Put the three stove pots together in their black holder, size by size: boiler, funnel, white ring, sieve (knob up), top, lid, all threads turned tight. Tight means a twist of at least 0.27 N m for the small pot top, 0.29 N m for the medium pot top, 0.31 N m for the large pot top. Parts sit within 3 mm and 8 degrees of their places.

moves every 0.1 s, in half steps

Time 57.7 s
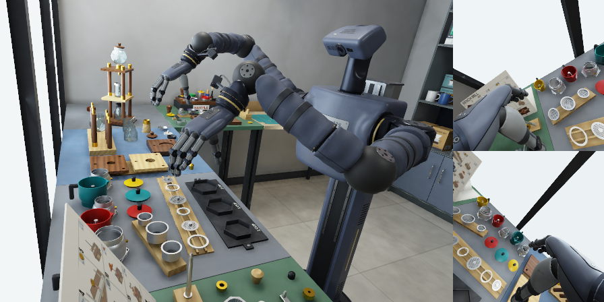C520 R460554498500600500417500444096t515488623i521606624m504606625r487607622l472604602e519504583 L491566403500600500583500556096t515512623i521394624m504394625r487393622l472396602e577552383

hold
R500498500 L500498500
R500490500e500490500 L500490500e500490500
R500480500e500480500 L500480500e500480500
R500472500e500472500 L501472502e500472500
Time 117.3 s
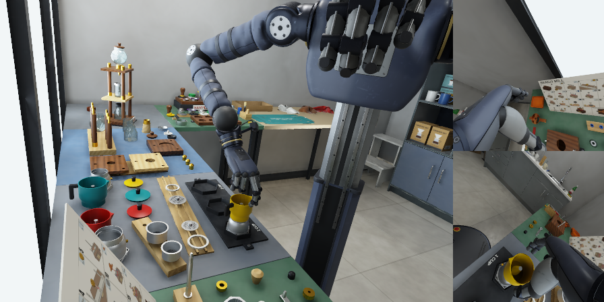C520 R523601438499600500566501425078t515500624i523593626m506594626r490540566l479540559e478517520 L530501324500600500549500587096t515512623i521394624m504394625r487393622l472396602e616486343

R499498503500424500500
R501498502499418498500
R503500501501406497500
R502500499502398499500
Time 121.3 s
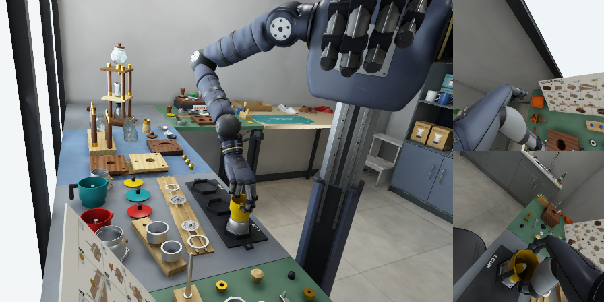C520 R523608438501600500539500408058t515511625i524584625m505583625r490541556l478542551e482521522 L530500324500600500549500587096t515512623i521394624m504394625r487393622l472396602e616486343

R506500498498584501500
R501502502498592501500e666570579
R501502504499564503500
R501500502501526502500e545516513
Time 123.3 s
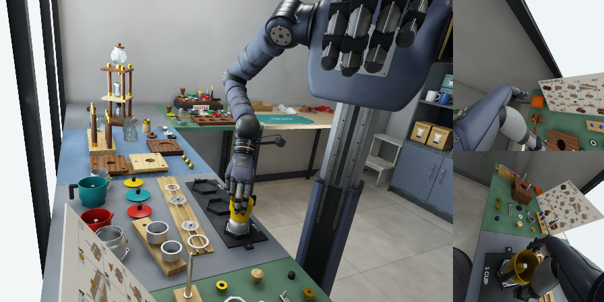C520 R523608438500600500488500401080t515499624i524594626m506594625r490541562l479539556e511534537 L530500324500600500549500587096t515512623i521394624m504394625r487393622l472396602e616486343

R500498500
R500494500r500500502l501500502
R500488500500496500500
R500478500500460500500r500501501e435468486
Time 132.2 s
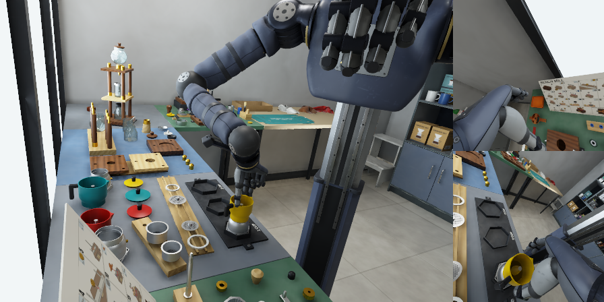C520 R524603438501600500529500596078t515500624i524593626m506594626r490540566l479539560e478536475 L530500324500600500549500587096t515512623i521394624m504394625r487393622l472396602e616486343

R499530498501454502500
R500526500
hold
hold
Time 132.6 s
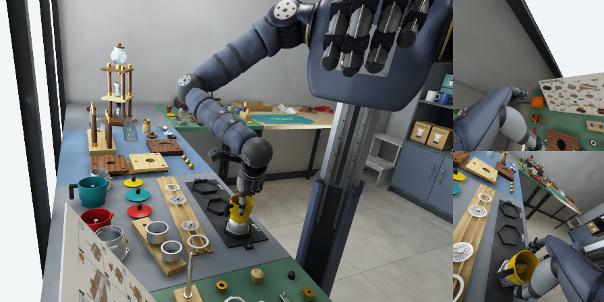C520 R524608438500600500509500600078t515500624i524593626m506594626r490540566l479539560e479537470 L530500324500600500549500587096t515512623i521394624m504394625r487393622l472396602e616486343

R500500500
hold
Rt500507500i500494500m500493500
R499500498t500512500i500489500m500488500
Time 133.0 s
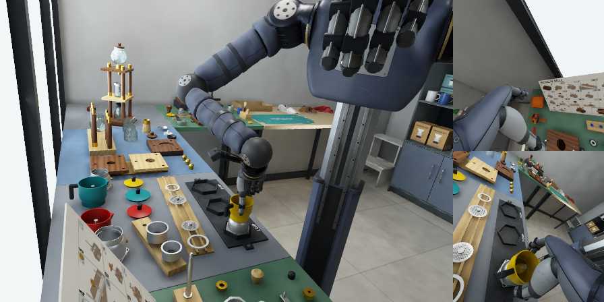C520 R524608438500600500509500600076t515502624i524592626m506592626r490540566l479539560e479537470 L530500324500600500549500587096t515512623i521394624m504394625r487393622l472396602e616486343

R498500497t500512500i500489500m500488500
Rt500511500i500489500m500489500
R500498500498518501500t500505500i500498500m500497499
R502500499498554501500t501521498i499492500m500491498r500500498l500500498
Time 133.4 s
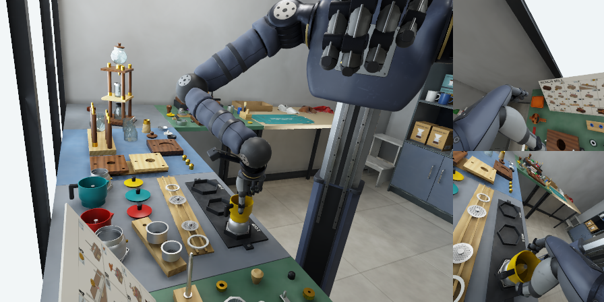C520 R523608438500600500514500599062t514507625i524584626m507584626r490540566l479539560e478537471 L530500324500600500549500587096t515512623i521394624m504394625r487393622l472396602e616486343

R499500498500584500500t504537493i498485498m499484496r500500497l501500497
R500500500500594500500t504541491i498481498m499480495
R498500501500594500500t505541490i498478497m499478495r500500497l501501497
R501500502499594498500r500500497
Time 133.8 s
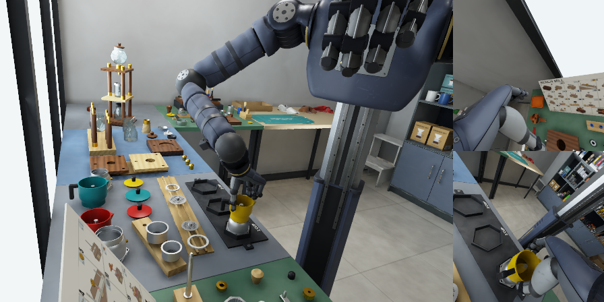C520 R523608438500600501572500569059t514510625i524585626m506585625r490540563l479539557e476534483 L530500324500600500549500587096t515512623i521394624m504394625r487393622l472396602e616486343

R501500502499594498500l500500498
R501500502500594500500r500500497l500500498
R501500502500594500500
R500500500498594501500m500478494r500500497l500501498
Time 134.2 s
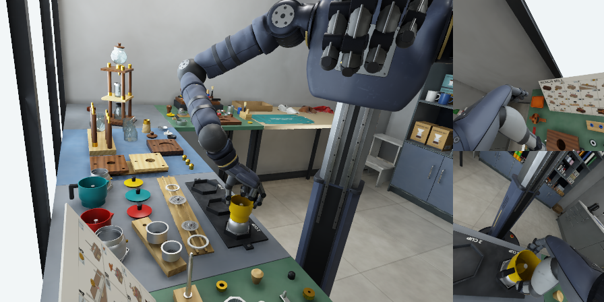C520 R523608438500600501600500505058t515510625i525584626m506584625r491540559l479540554e475528500 L530500324500600500549500587096t515512623i521394624m504394625r487393622l472396602e616486343

R500500500497594499500
R500500500497594499500
R500500500500588500500t503541489r499501499l500501498
R502500499500578500500
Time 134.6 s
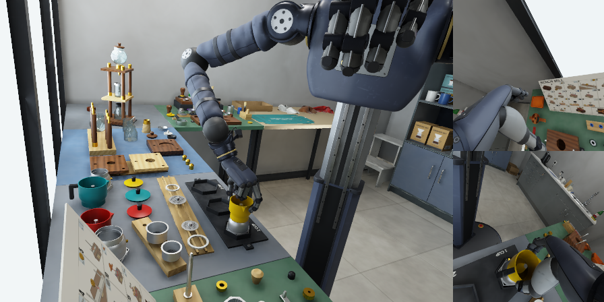C520 R523608438500600501580501440058t516511625i525584626m506584625r490540558l479541552e475520512 L530500324500600500549500587096t515512623i521394624m504394625r487393622l472396602e616486343

R503500501499572498500
R503500501499560498500r500501499
R502500499500544500500
R502500499498536501500
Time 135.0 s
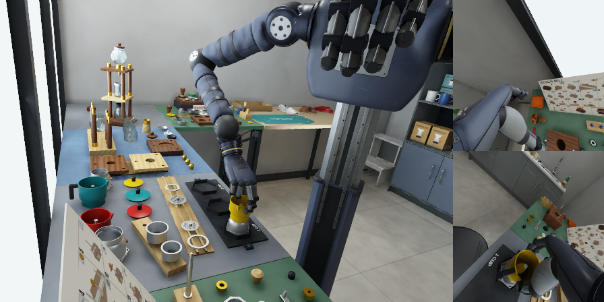C520 R523608438500600500547500412058t515510625i525583626m506584625r490542556l478542551e482521522 L530500324500600500549500587096t515512623i521394624m504394625r487393622l472396602e616486343

R502500499498534501500r500502499
R502498499500532500500
R500500500500532500500
R499500498500534500500
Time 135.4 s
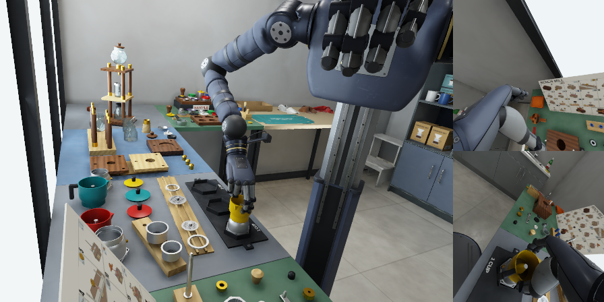C520 R524608438500600500524500403058t513510624i525583626m507585625r490543556l478542551e493527530 L530500324500600500549500587096t515512623i521394624m504394625r487393622l472396602e616486343

R500498500500534500500
R500500500498532501500
R499500498498532501500t508541490i496480497
R497500499501534502500
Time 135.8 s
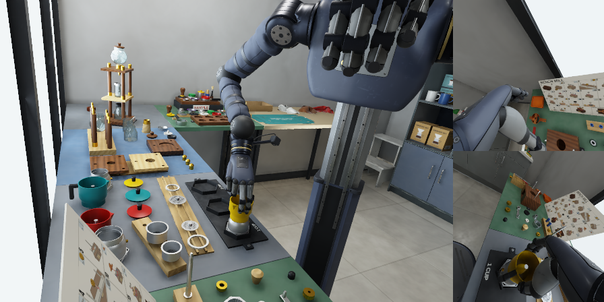C520 R524608438501600500500500400058t510510624i526583626m507585625r490543556l478542551e507533536 L530500324500600500549500587096t515512623i521394624m504394625r487393622l472396602e616486343

R497500499501534502500t511541490
R498500501500534500500
R498500501500534500500t512541490
R498500501500526500500
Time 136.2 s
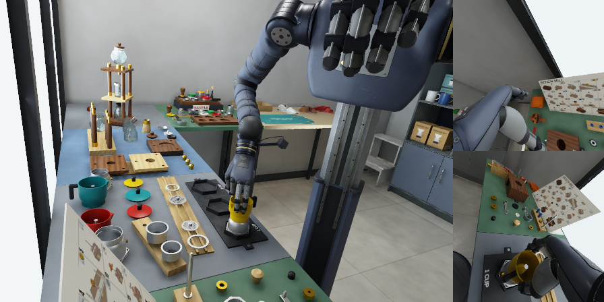C520 R524608438501600500477500403059t509510624i526583626m508585625r490543556l478542551e524538539 L530500324500600500549500587096t515512623i521394624m504394625r487393622l472396602e616486343

Rt515541490
Rt517540490i496481497
hold
Rt517536492i496482497m497479495
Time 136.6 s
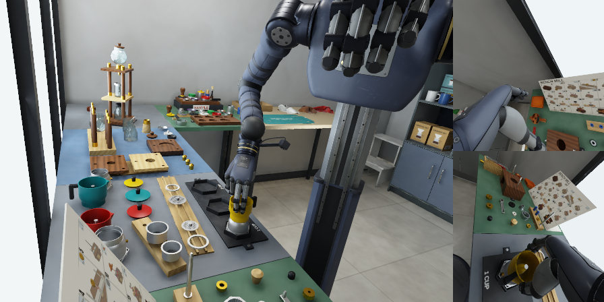C520 R524608438501600500474500404059t508511624i525583625m509585625r490543556l478542551e527539539 L530500324500600500549500587096t515512623i521394624m504394625r487393622l472396602e616486343

R498500501501506502500t508517499i498492500m498490499
Rt499500500i500501500m501500500
Rt498498500i500501500m502503500
Rt499497500i500502500m501504500
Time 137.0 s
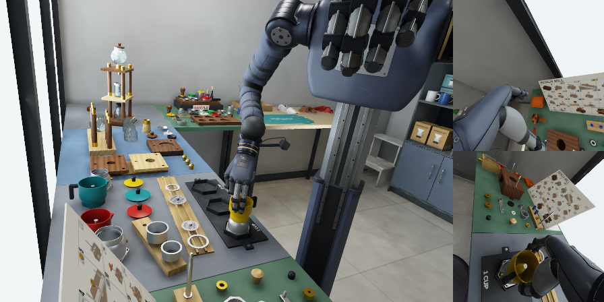C520 R523608438500600500472500404062t508508624i526585626m509586625r490543556l478542551e528539539 L530500324500600500549500587096t515512623i521394624m504394625r487393622l472396602e616486343

Rt499497499i500503500m500504500
Rt502490499i499509500m499509500r500499502l500499502
Rt504492500i499510500r500498506l500498505
Rt506495501i499505500m498503500r500498504l500499504
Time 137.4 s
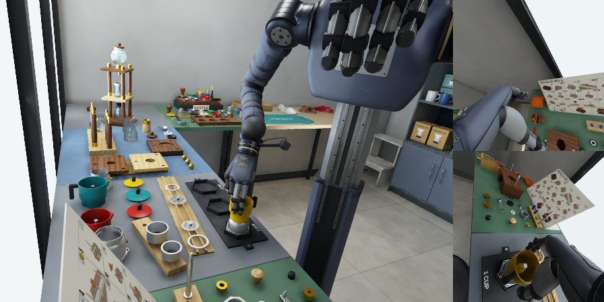C520 R523608438500600500471500404078t510501623i525593626m508595625r490542558l478540553e529539539 L530500324500600500549500587096t515512623i521394624m504394625r487393622l472396602e616486343

Ri499499500m498498500r500497504
Rt503501501r500498504l500500502
Rt502501500
R500498500t501501500m500499500
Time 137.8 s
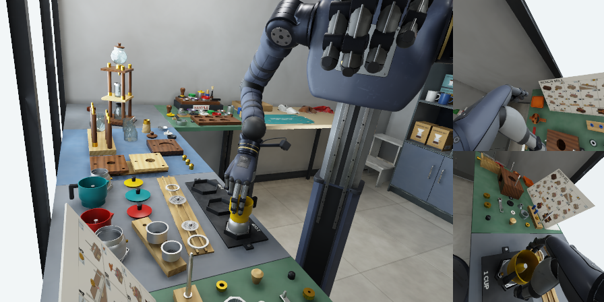C520 R523608438500600500471500404078t514500625i524593626m506593625r490539563l478540556e529539539 L530500324500600500549500587096t515512623i521394624m504394625r487393622l472396602e616486343

R500486500500498500500r500500502l501500502
R501472502
R501464502500498500500r500501501
R500466500500496500500r500501501l500500501
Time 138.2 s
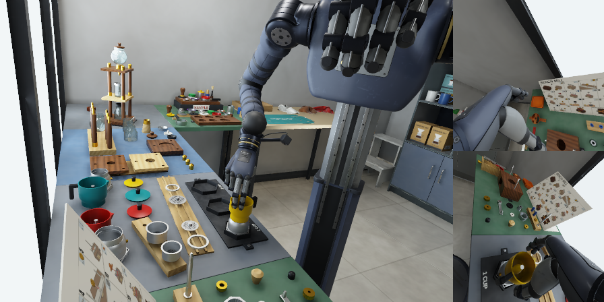C520 R523603438500600500472500404077t515501624i524593626m506593625r490539565l479540558e527538540 L530500324500600500549500587096t515512623i521394624m504394625r487393622l472396602e616486343

R500478500
Rl500499501
R500498500
hold
Rt500501500m500498500
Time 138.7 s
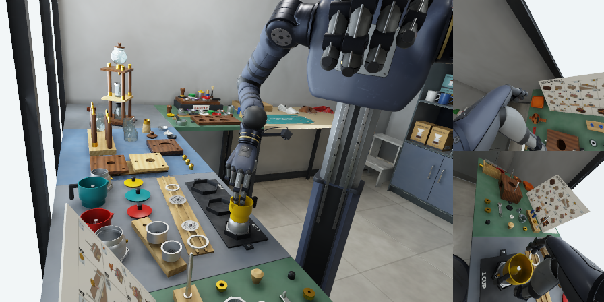C520 R523600438500600500473500404077t515501624i524593626m506593625r490540566l479539559e525537540 L530500324500600500549500587096t515512623i521394624m504394625r487393622l472396602e616486343

R493480504500502500500t500510500i500491500m500490500
R483454511t500511500i500489500m500488500
R457460526500506500500t500511500i500490500m500488500
R426486545500510500500t500510500i500489500m500488500
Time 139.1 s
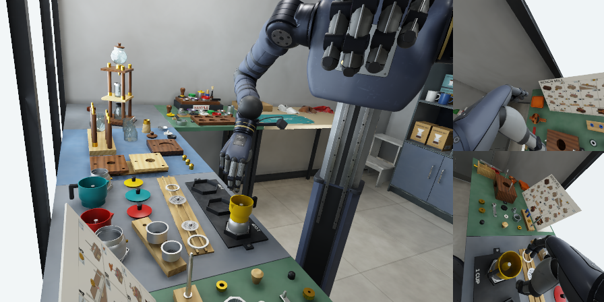C520 R517593442500600500470500405053t515512625i524582626m506580626r490540566l479539559e521531543 L530500324500600500549500587096t515512623i521394624m504394625r487393622l472396602e616486343

R410508556500512500500t500510500i500488500m500488500
R408518557500514500500t500509500i500488500m500489500e463430527
R408522557500514500500t500510500i500493500m500494500e469440518
R410524556500512500500t500502500i500498500m500499500e476448514
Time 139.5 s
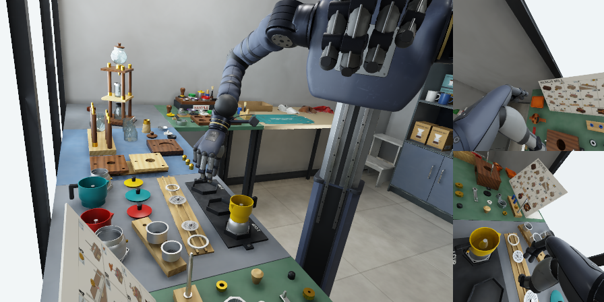C520 R496597455501600500461500408030t515523625i524569626m506568626r490540566l479539559e513516549 L530500324500600500549500587096t515512623i521394624m504394625r487393622l472396602e616486343

R410524556500512500500t501511498i499492498m500493498r500500499l500500499
R410524556501514502500t500503500i500497500m500498500r499500500l501500500e496478508
R410524556501514502500t501511497i499494498m500495498r500500499l500500499e512498507
R411524557500512500500t500499501i500502501m500502501l501500500e506502501
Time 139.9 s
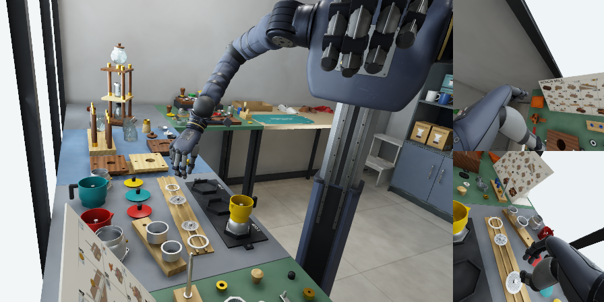C520 R479602465501600500453500412020t515529624i524565625m506564625r490540566l479539559e511510550 L530500324500600500549500587096t515512623i521394624m504394625r487393622l472396602e616486343

R411524557498512501500r500500501l500500501e493496497
R410524556499514503500r500500501e478492493
R410524556501514502500e465488487
R410524556502512499500e456488481
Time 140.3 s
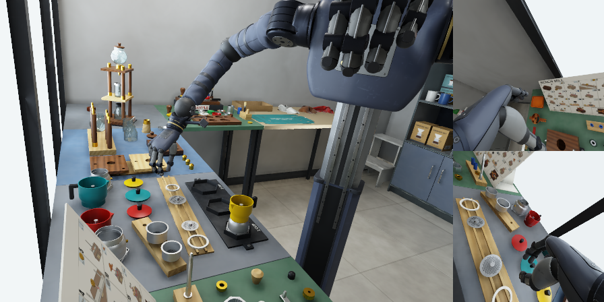C520 R457608479500600500444500417023t515528625i523566626m506566625r490540566l479539560e506508549 L530500324500600500549500587096t515512623i521394624m504394625r487393622l472396602e616486343

R418522550500512500500e457490479
R426518545501510502500e480512485
R432518543501510502500e516550492
R429522545500510500500
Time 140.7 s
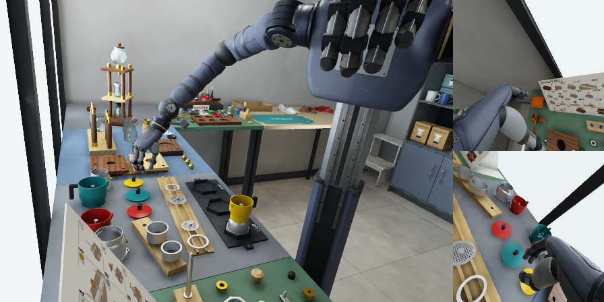C520 R440613489500600500437500422023t515528625i523566626m506566625r490540566l479539560e502511545 L530500324500600500549500587096t515512623i521394624m504394625r487393622l472396602e616486343

R425528550500510500500
R437532540500508500500
R457534526500506500500
R478522515501504502500
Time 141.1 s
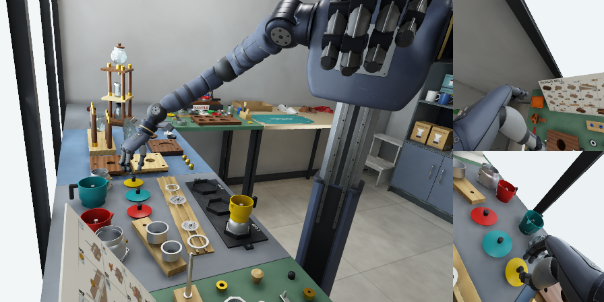C520 R429619496501600499433500425023t515528625i523566626m506566625r490540566l479539560e504526539 L530500324500600500549500587096t515512623i521394624m504394625r487393622l472396602e616486343

R493508504
hold
R503498501
R502500499
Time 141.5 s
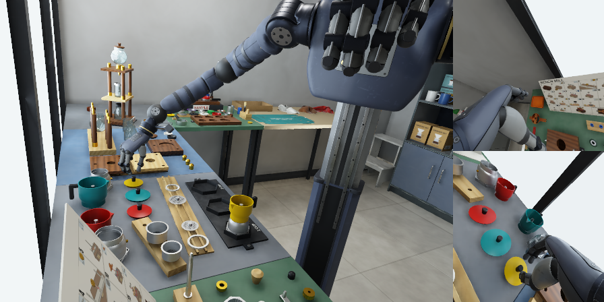C520 R428620497500600500433500426023t515528625i523566626m506566625r490540566l479539560e504527538 L530500324500600500549500587096t515512623i521394624m504394625r487393622l472396602e616486343

R500516500
R500532500
R502536499
R500530500
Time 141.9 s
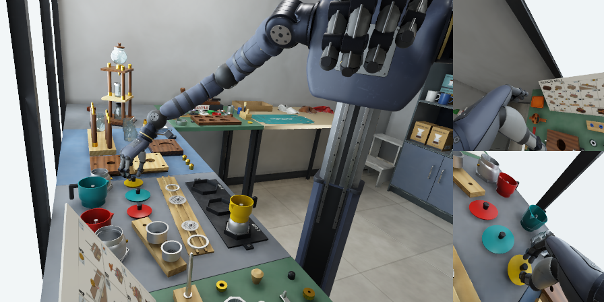C520 R428625497500600500433500426023t515528625i523566626m506566625r490540566l479539560e504531535 L530500324500600500549500587096t515512623i521394624m504394625r487393622l472396602e616486343

R500518500
hold
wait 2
Rt500507500i500494500m500495500
hold
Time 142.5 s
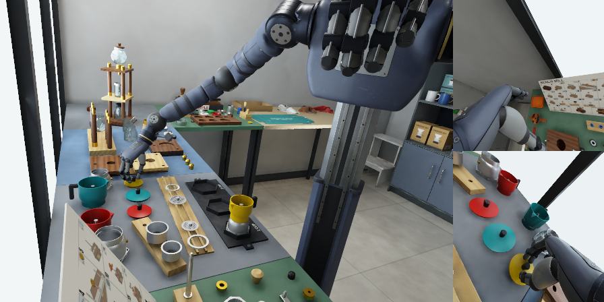C520 R428627497500600500433500426022t515529625i523565626m506565626r490540566l479539560e504534533 L530500324500600500549500587096t515512623i521394624m504394625r487393622l472396602e616486343

Ri500493500m500494500
Rt500506500i500493500m500494500
Rt500505500i500493500m500494500
Rt500501499i500498499m500494499
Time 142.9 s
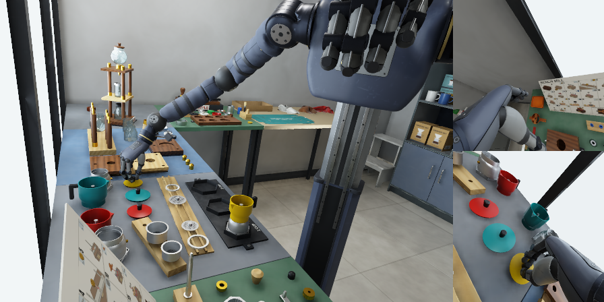C520 R428627497500600500433500426008t515535625i524558626m506558626r490540566l479539560e504534533 L530500324500600500549500587096t515512623i521394624m504394625r487393622l472396602e616486343

Rt500508497i499496498m500497498r500500499l500500499
Rt501516494i499493497m499495496r500500497l500500497
Rt501518494m499495497l501500497
Rt501515495r500500497
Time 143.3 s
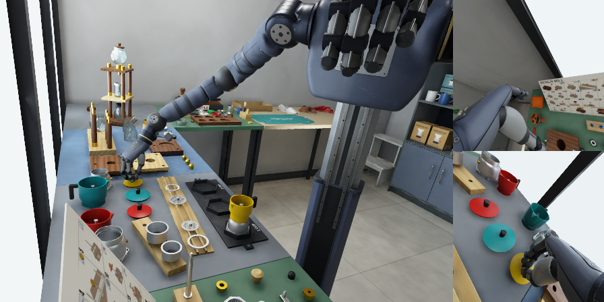C520 R428627497500600500433500426005t515537624i524556625m506558625r490540564l479539557e504534533 L530500324500600500549500587096t515512623i521394624m504394625r487393622l472396602e616486343

R504484499m500493497r500500497l501501497
R509454496500498500500r500500497
R526436485500496500500t502513496r500500497e495428549
R553436467500490500500r500500497l500500498e496418551
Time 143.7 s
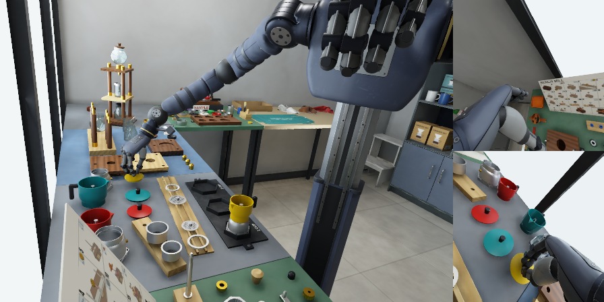C520 R431619495500600500434500425005t515537624i525556626m506558625r490540561l479540555e504525540 L530500324500600500549500587096t515512623i521394624m504394625r487393622l472396602e616486343

R579450452500486500500t502515495i497492497m500491496l500500498e515440543
R589462443499484498500t502517494i497491497r500501497l500500498e538478532
R594472442499482498500t502519493i497490496m499489495l500501498e559512523
R592476443500482500500e577538514
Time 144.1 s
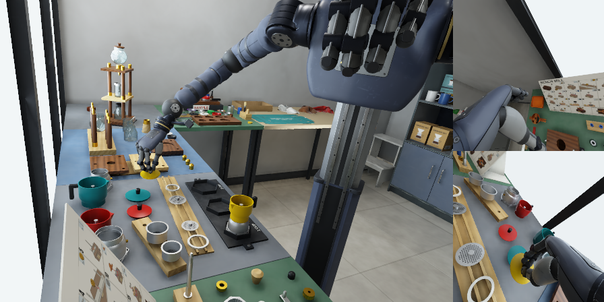C520 R449611484500600500443500418005t515537624i524556626m506558625r490541558l479540552e511518547 L530500324500600500549500587096t515512623i521394624m504394625r487393622l472396602e616486343

R592478443500484500500r499501499e587552504
R592478443500484500500m500490495l500501499e572540500
R592480443500482500500e552522501
R592480443499482498500r500502499e542514501
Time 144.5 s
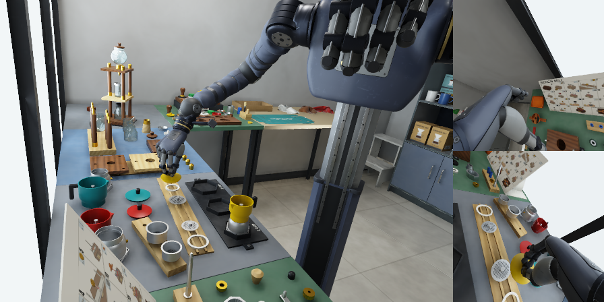C520 R469606472499600500454500411004t515537624i523556625m506558625r490541557l478542551e527526548 L530500324500600500549500587096t515512623i521394624m504394625r487393622l472396602e616486343

R592480443499482498500e539514498
R592480443499482498500e537516494
R594478442500484500500e535520491
R594478442500484500500e535522488
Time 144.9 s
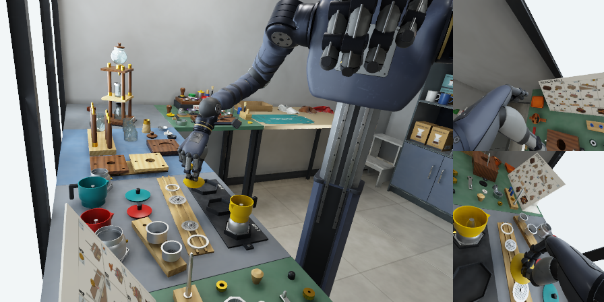C520 R489601459500600500466500406004t515537624i523556625m506558625r490543556l478542551e536530547 L530500324500600500549500587096t515512623i521394624m504394625r487393622l472396602e616486343

R592478443499482498500e535526484
R592480443499482498500e534528479
R592480443500482500500
R590482444500484500500
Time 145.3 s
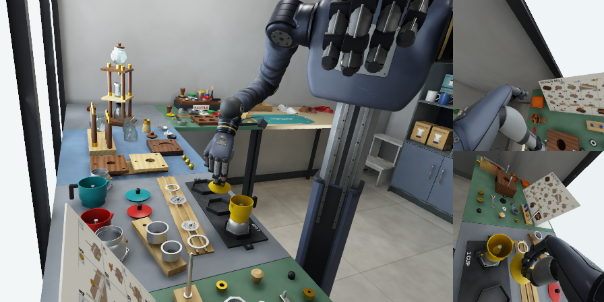C520 R510597447499600500479500402004t515537624i523556625m506558625r490543556l478542551e544537542 L530500324500600500549500587096t515512623i521394624m504394625r487393622l472396602e616485343

R580492451499486498500
R561506461499488498500
R538512477500492500500
R516510492
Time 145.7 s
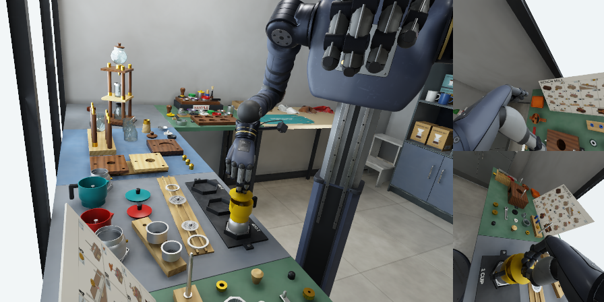C520 R523597438499600500487500401004t515537624i523556625m506558625r490543556l478542551e550542537 L530500324500600500549500587096t515512623i521394624m504394625r487393622l472396602e616486343

hold
R500500500499500498500
hold
hold
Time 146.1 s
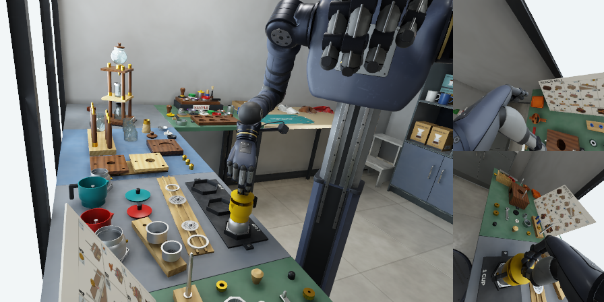C520 R524597438500600500487500401004t515537624i523556625m506558625r490543556l478542551e550542537 L530500324500600500549500587096t515512623i521394624m504394625r487393622l472396602e616486343

R500500500
R501504502
R501510502
R503512501
R502510499
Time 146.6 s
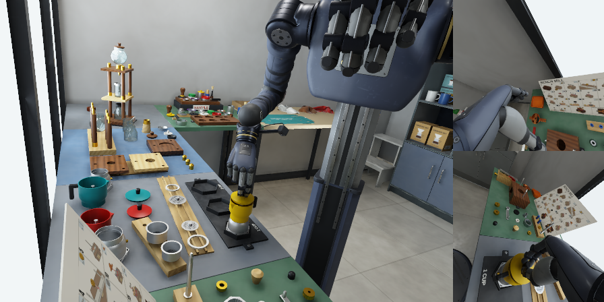C520 R524599438500600500487500401004t515537624i523556625m506558625r490543556l478542551e550542537 L530500324500600500549500587096t515512623i521394624m504394625r487393622l472396602e616486343

R500510500
R500510500
R500510500
R500508500
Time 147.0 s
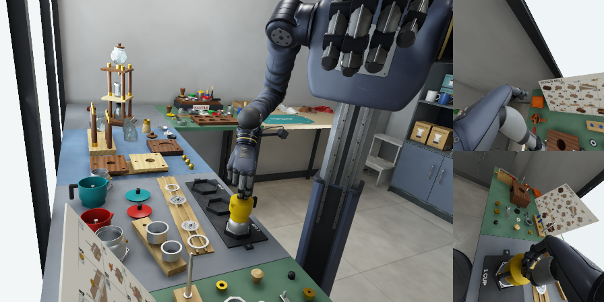C520 R524601438500600500487500401004t515537624i523556625m506557625r490543556l478542551e550543537 L530500324500600500549500587096t515512623i521394624m504394625r487393622l472396602e616486343

hold
hold
R500500500
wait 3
Rt502518493i498492497m500492496
R500502500t501508498i499496499m500496499
Rt500499500i500501500m500501500
Rt500498500i500502500m500502500
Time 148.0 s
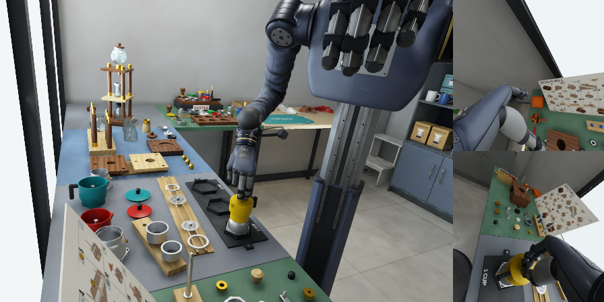C520 R524601438500600500487500401006t515536625i523556626m506558625r490543556l478542551e550543537 L530500324500600500549500587096t515512623i521394624m504394625r487393622l472396602e616486343

R500500500t500497500i500503500m500503500
R498494501t500497500i500504500m500504500
R495470503t500491500i500511500m500510500r500499502l500499501
R486448507500504500500t500484500i500517500m500517500r500498506l501498505
